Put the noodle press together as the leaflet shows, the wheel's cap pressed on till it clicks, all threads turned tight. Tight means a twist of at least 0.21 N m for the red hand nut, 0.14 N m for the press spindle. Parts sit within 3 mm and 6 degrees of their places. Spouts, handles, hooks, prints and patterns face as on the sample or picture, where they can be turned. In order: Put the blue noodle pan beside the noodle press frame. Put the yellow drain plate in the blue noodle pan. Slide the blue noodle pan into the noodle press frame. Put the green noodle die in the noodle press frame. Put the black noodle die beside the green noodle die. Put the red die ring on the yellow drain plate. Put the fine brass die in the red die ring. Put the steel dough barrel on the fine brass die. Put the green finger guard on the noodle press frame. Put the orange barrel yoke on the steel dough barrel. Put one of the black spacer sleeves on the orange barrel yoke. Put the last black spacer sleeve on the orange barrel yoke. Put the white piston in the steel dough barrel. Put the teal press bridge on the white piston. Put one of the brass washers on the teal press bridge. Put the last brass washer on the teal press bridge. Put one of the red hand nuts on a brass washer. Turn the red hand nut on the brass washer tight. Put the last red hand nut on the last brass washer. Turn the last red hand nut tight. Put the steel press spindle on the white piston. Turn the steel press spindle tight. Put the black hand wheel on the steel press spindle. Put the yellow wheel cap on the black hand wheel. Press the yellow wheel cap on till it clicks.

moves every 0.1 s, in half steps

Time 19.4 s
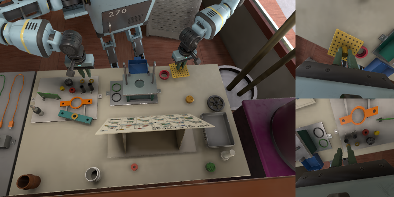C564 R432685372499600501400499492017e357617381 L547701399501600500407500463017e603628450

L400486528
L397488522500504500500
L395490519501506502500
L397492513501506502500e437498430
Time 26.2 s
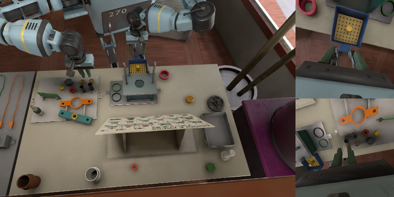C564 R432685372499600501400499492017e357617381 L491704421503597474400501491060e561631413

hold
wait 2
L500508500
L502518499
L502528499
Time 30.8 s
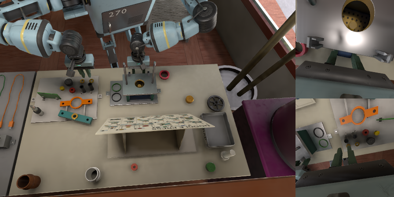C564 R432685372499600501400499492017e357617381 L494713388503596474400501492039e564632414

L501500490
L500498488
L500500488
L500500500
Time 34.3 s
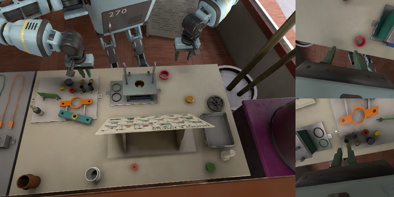C564 R432685372499600501400500492017e357617381 L552687402500600496400500491054e606616458

L553484511506500499500
L531490505
L513496502502500499500
hold
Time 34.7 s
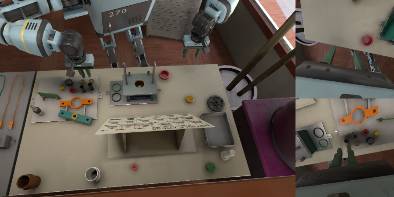C564 R432685372499600501400500492017e357617381 L560684404500600499400500492054e608616464

hold
hold
B502501494
B504503483
B507506470
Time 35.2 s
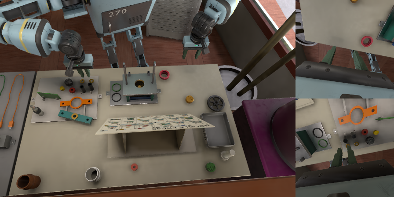C564 R430685373500600501400500495017e356617383 L559684401500600500400500494054e609616460

B511508458
B514510448
B516511440
B517512433
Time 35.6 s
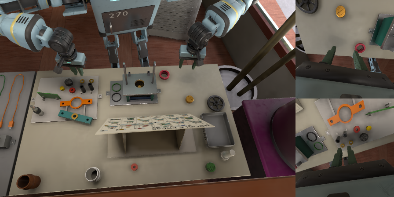C564 R421685376500600501400500510017e348617397 L553684384500600500400500509054e610616435

B519513428
B520514426
B520514426
B519513426
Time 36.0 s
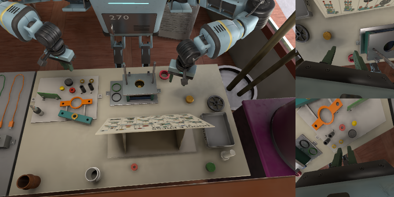C564 R408685383500600501405500532017e342617420 L538684362500600500405500531054e606616398

B518512429
B517512435
B515511442
B513509451
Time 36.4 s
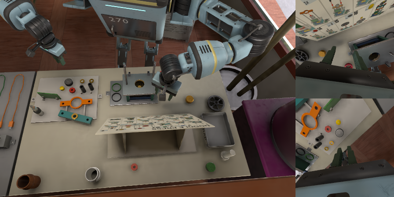C564 R398685392500600501414500550017e341617442 L521684345500600500413500550054e594616367

B510507462
B506505473
B503503485
hold
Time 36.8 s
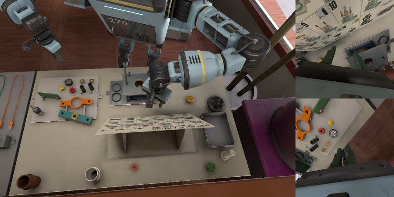C564 R394685396500600501418500558017e341617451 L512684339500600500418500557054e588616354

hold
hold
hold
L508500491
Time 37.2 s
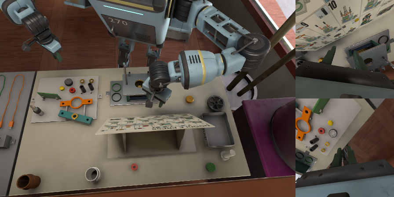C564 R394685396500600501418500558017e341617451 L512684339500600499418500557054e588616354

L520496479499502503500
L534476467496504505500
L542454457494504506500
L545436453495506507500
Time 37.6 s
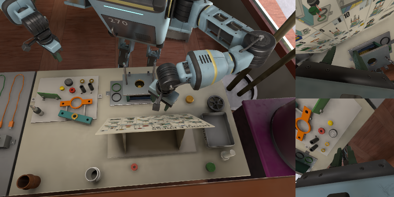C564 R394685396500600501418500558017e341617451 L519679332497600497419499559054e594616358

L545424453495506507500
L543416454494506506500e529478530
L539414456494506506500
L539414459495506507500
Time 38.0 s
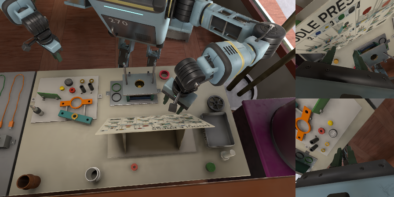C564 R394685396500600501418500558017e341617451 L529661322491599493422497563054e601612365

L540414458495506507500
L543416454492506507500
L544420452492506507503e503480510
L549426449494506506500
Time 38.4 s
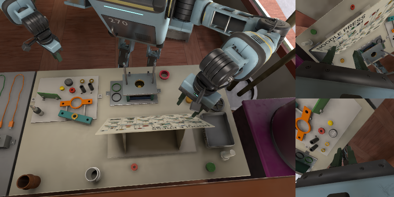C564 R394685396500600501418500558017e341617451 L538642312484598489426495567057e603609368

L555436443494506506500
L561462434492506507500
L566488430492506507500
L566526434492506507500
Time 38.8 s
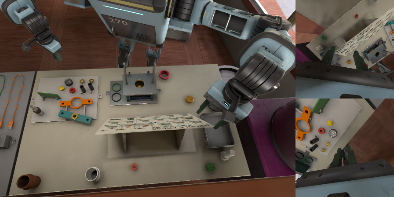C564 R394685396500600501418500558017e341617451 L551633299478597486430495571057e603608368

L558554441491506505503e510524501
L549574449491506505500e511526503
L541584455492506507500e512530505
L536592463492506507500
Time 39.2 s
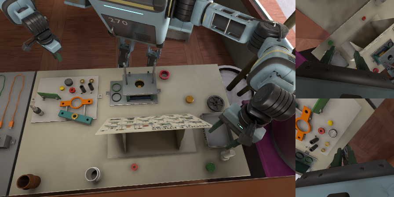C564 R394686396500600501418499558017e341617451 L563648287473595482434495575060e605614368

L533590465492506507500
L529594470492506507500
L525596472492506507500
L524596474492504507500
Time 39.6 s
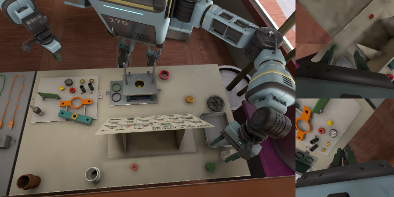C564 R394685396500600501418500558017e341617451 L569669280467592478438496578060e606623368

L523598475491504505500e497530495
L521596476491506505500
L519596477492506507500
L518592480492504507500
